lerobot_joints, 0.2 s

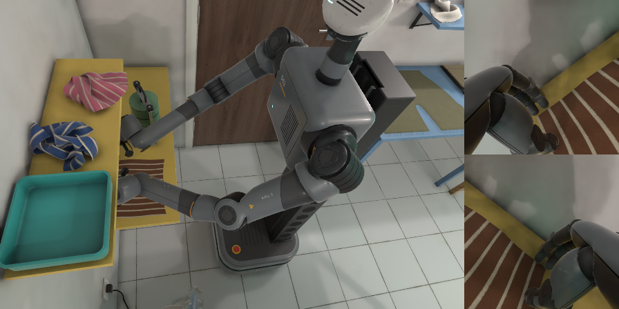R joints 34 18 -38 60 10 -47 42, 698 -152 28, 3 0 -100, 100 0 3, 38, tips 17 20 124, 26 74 125, 6 74 124, -13 40 67. L joints 44 10 -50 47 11 -46 55, 709 59 26, 2 -1 -100, -100 -1 -2, 37, tips 17 -20 124, 26 -74 124, 6 -74 125, -13 -40 67. Torso joints 717. Base. Camera 456 503 1026, -21 -53 -82, -97 18 14
{"right_j1.pos": 33.7, "right_j2.pos": 17.6, "right_j3.pos": -37.5, "right_j4.pos": 60.2, "right_j5.pos": 9.5, "right_j6.pos": -47.5, "right_j7.pos": 42.1, "right_grip.pos": 39, "right_thumb_x.pos": 16.9, "right_thumb_y.pos": 19.6, "right_thumb_z.pos": 124.0, "right_index_x.pos": 26.0, "right_index_y.pos": 73.7, "right_index_z.pos": 124.9, "right_middle_x.pos": 5.6, "right_middle_y.pos": 73.6, "right_middle_z.pos": 124.2, "right_ring_x.pos": -13.1, "right_ring_y.pos": 40.2, "right_ring_z.pos": 66.9, "left_j1.pos": 44.2, "left_j2.pos": 9.7, "left_j3.pos": -49.7, "left_j4.pos": 47.2, "left_j5.pos": 10.5, "left_j6.pos": -46.3, "left_j7.pos": 55.1, "left_grip.pos": 39, "left_thumb_x.pos": 16.8, "left_thumb_y.pos": -19.9, "left_thumb_z.pos": 123.8, "left_index_x.pos": 26.0, "left_index_y.pos": -73.8, "left_index_z.pos": 124.4, "left_middle_x.pos": 5.6, "left_middle_y.pos": -73.8, "left_middle_z.pos": 124.7, "left_ring_x.pos": -13.1, "left_ring_y.pos": -39.9, "left_ring_z.pos": 66.8, "t1.pos": 717.2, "forward.pos": 0.0, "left.pos": 0.0, "turn_left.pos": 0.0}

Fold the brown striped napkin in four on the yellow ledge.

{"right_j1.pos": 33.8, "right_j2.pos": 17.6, "right_j3.pos": -37.7, "right_j4.pos": 60.0, "right_j5.pos": 10.5, "right_j6.pos": -47.4, "right_j7.pos": 41.2, "right_grip.pos": 39, "right_thumb_x.pos": 17.0, "right_thumb_y.pos": 19.3, "right_thumb_z.pos": 124.0, "right_index_x.pos": 26.4, "right_index_y.pos": 73.7, "right_index_z.pos": 124.9, "right_middle_x.pos": 5.6, "right_middle_y.pos": 73.7, "right_middle_z.pos": 124.2, "right_ring_x.pos": -13.3, "right_ring_y.pos": 39.7, "right_ring_z.pos": 67.2, "left_j1.pos": 43.7, "left_j2.pos": 9.9, "left_j3.pos": -49.7, "left_j4.pos": 47.9, "left_j5.pos": 10.2, "left_j6.pos": -46.5, "left_j7.pos": 55.3, "left_grip.pos": 39, "left_thumb_x.pos": 17.2, "left_thumb_y.pos": -19.3, "left_thumb_z.pos": 123.8, "left_index_x.pos": 26.4, "left_index_y.pos": -73.9, "left_index_z.pos": 124.4, "left_middle_x.pos": 5.6, "left_middle_y.pos": -73.5, "left_middle_z.pos": 124.5, "left_ring_x.pos": -13.3, "left_ring_y.pos": -39.9, "left_ring_z.pos": 66.9, "t1.pos": 717.1, "forward.pos": 0.0, "left.pos": 0.0, "turn_left.pos": 0.0}
